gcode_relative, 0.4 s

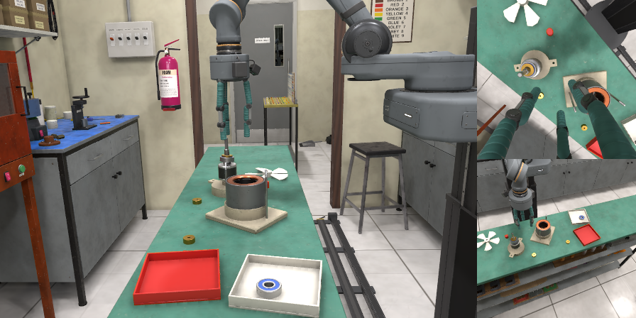R 529 -113 1054, 0 -1 -100, -100 5 0, 61. Base. Camera 458 897 1232, 5 -97 -24, -100 -5 -3

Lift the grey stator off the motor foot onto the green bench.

G91 G1 X-23.3 Y79.9 Z-20.1 A0.0 B-0.1 C-1.3 S112.4
